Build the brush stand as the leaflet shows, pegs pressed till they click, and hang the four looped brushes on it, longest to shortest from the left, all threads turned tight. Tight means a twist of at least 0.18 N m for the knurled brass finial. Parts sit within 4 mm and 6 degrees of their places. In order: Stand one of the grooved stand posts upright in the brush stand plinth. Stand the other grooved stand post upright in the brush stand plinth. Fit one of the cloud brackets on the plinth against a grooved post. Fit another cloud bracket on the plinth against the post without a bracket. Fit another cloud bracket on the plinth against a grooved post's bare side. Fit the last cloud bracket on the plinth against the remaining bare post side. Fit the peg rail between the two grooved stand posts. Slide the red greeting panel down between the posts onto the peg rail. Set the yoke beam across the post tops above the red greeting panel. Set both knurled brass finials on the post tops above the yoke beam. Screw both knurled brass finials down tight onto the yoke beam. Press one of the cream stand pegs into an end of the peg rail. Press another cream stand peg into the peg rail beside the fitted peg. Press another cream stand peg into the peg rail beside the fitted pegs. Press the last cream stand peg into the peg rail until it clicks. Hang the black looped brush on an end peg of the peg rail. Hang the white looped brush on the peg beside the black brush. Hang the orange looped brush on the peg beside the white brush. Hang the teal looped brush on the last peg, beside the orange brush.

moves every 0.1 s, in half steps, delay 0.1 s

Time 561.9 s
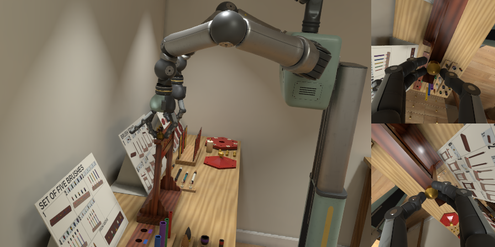C514 R494595644500600499429500570020t500478645i523506646m500515646r477580644e544482689 L486595580500600501599500511022t500521645i523481647m500481647r477399630e531498528

Lt500497500i500505500m500506500
Lt500500499i500505500m500501499
Lt500500499i500505500
Li500505500
Lt500498499i500501499m500502499
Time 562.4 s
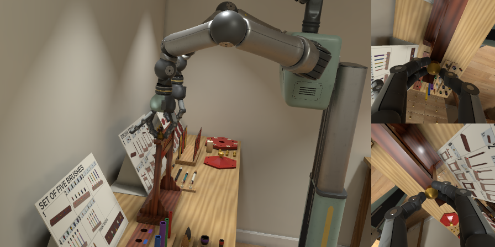C514 R494595644500600499429500570020t500478645i523506646m500515646r477579644e544482689 L486595580500600501599500511020t500520645i523487647m500483647r477399630e531498528

Lt500495499i500502499m500504499r500500499
Lt500491497i500504498m500507498r500502502
Lt500490497i500506498m500508498r500506505
Lr500507505
Lt500492497m500507498r500507505
Lt500494498i500504498m500506498r500507505
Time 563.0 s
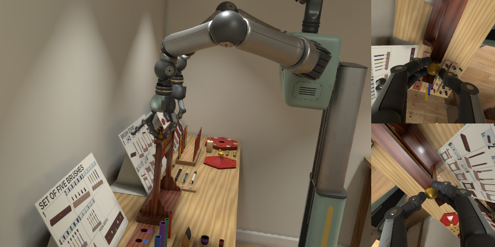C514 R494595644500600499429500570020t500478645i523506646m500515646r477579644e544482689 L486595580500600500599500511017t500518645i523488647m500483647r477404635e531498528

Lr500507504
Lr500507504
hold
Lr500506503
R503498501500524500500 L501498502498526501500
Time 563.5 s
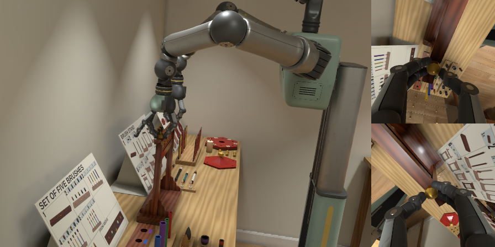C514 R494595644500600499429500570020t500478645i523506646m500515646r477579644e544482689 L486595580500600500599500511018t500519645i523488646m500483647r477414641e531498528

R504498500500568500500 L496498501498570501500r500505503e495486515
R504498500500600500500 L494498502500602500500
R506498498502614499500m500493498r500500501 L493498505500614500500
R505498496502616499500t500507498i500498499r500499501 L495498504500616500500t500493497i500505498m500507498r500502500e496478523
R504498494500616500500t500508498i500497499m500492498 L496498506498616501500t500492497i500506498r500501500
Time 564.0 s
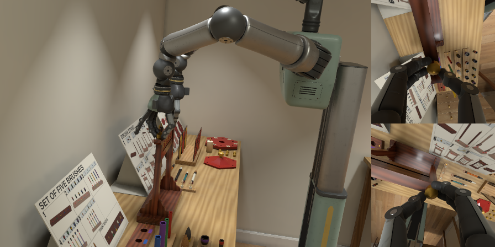C514 R494595643500600499485500599020t500478645i523506646m500515646r477580644e542487692 L484595581500600500586500448017t500519645i523488646m500483647r477420644e531495530

R503498497500616500500m500492497 L498498507498614501500t500491497m500508498r500501500e493498515
R503498497499616498500m500491497 L502498510500614500500r500501500
R500498496499616498500 L504498509500614500500m500508497e494510507
R499498496502616499500 L504498509498614501500
R499498498502618499500e495518493 L505498509498614501500e493504511
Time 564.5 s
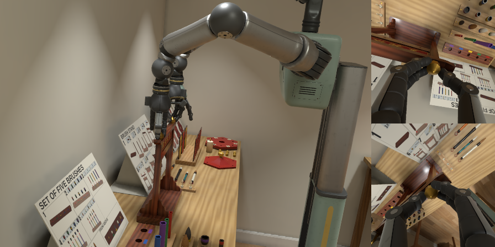C514 R494595642500600499580501560019t500478645i523505646m500515646r477579645e540496696 L483595582500600500496500400017t500518645i523488646m500483647r477422645e530493533

R497498499500618500500e497510493 L507498508498616501500e495500510
R498498501500616500500e498504490 L509498507500614500500e495498510
R498498501500614500500e498500490 L509498507500614500500e496502506
R497498503500592500500e498498490 L508498505498590501500e496502506
R501498502500546500500 L507498502498546501500
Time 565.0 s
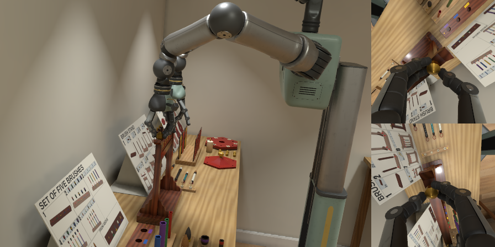C514 R493595641500600500591500458019t500478645i523505646m500515646r477579645e539498695 L484595584500600501411500455017t500518645i523488646m500483647r477422645e530492534

Lt500493498m500507498
Rt500505498i500499499m500493497 Lt500494498i500504499m500506498
R503498503500500500500 Lr500499500
R503498503500512500500t500510496i500495498m500490496r500503499 L503498501500510500500t500489496i500507497m500510497r500496499
R503498503500530500500t500517494i500490496m500485494 L504498500500530500500t500483493i500513495m500515495
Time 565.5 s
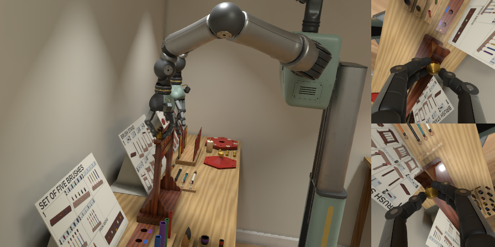C514 R492595641500600500580500440019t500478645i523506646m500515646r477579645e539498694 L485595584500600500403500474018t500518645i523488646m500483647r477422645e530492534

R501498504500544500500t500519493i500488495m500483493r500501499e499506496 L507498502500544500500t500481492i500514494m500516494r500499500
R500498504500548500500r500498501e501496491 L507496502500548500500i500514494m500517494r500502501e497510499
R501498504500548500500m500482493 L507496502500548500500t500481492
R501498502500550500500r500498501 L506498500498550501500
R501498504500548500500e500498494 L507498502498548501500r500502501
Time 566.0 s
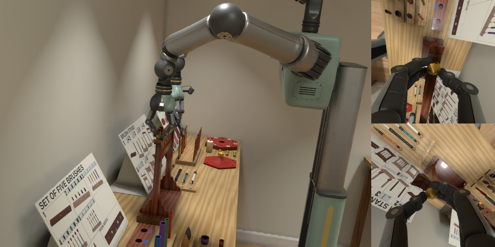C514 R492595641500600499552500415018t500480644i523504646m500515646r477580644e539498695 L486595584500600500401500511016t500517645i523489646m500484647r477420644e530493533

R502498506500548500500 L505496502500548500500
R503498503500536500500 L504496500500536500500e497508499
R503498501500518500500 L504498500501518502500
hold
hold
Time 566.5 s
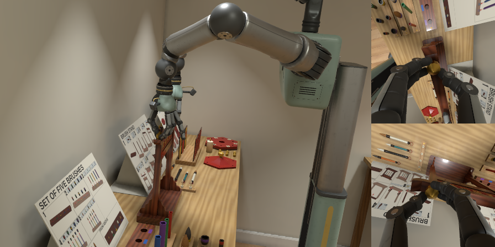C514 R491595641500600499520499402018t500480644i523504646m500515646r477578645e539499695 L486596584500600500411500545016t500517645i523489646m500484647r477422645e531493532

R503498503 Lt500480491i500514494m500517493
Lt500478489i500516493m500519492
Lt500475488i500518492m500521491
Lt500474487i500519491m500522490
R503498503500504500500 L503496501500504500500
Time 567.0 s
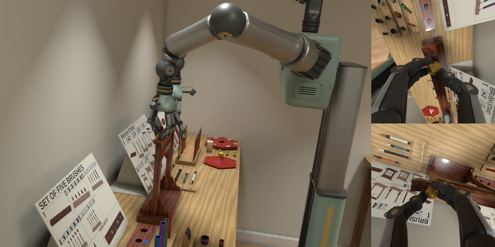C514 R491595641500600499520499402018t500480644i523504646m500515646r477578645e539499695 L486596584500600500411500545015t500517645i523489646m500484647r477422645e531493532

R502498506500520500500 L504496500500520500500
R501498508500538500500e500496496 L506496498498538501500
R501498508500546500500e502492493 L506496498498546501500e496508501
R503498507502550499500t500520491i500488494m500479490e500498496 L506496498500548500500
R503498507502550499500t500522490i500486493m500477489e497510499 L505496496500548500500
